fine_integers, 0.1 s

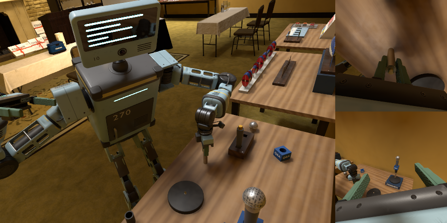R 348 -354 1329, 73 68 -7, 67 -68 30, 110. L 413 216 858, 0 -1 -100, 88 -47 0, 22. Base. Camera 1002 -315 1600, -73 43 -53, 56 82 -11
34846,-35374,132881,-18113,-10581,-19096,11000,41300,21609,85779,26877,16167,-85,2153,0,0,0

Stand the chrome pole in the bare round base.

34838,-35373,132882,-18111,-10583,-19098,11000,41300,21617,85810,26881,16166,-92,0,-18,6,-1
